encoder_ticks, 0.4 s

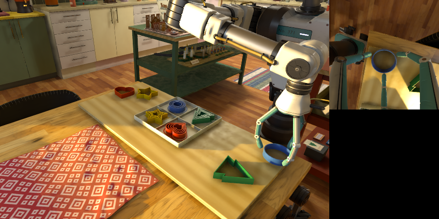R joints 111 0 -101 106 -83 77 -67, 333 158 39, 0 0 -100, 99 -15 0, 88, tips 0 -51 200, 44 25 200, -44 25 200. Torso joints 216. Base. Camera 946 400 503, -52 -70 -50, -80 59 1
3308,2045,901,3258,1108,2920,1289,88,0,-51,200,44,25,200,-44,25,200,216,0,0,2048

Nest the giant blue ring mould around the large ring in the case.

3305,2045,897,3258,1103,2917,1290,87,0,-49,200,42,24,200,-42,24,200,217,0,0,2048
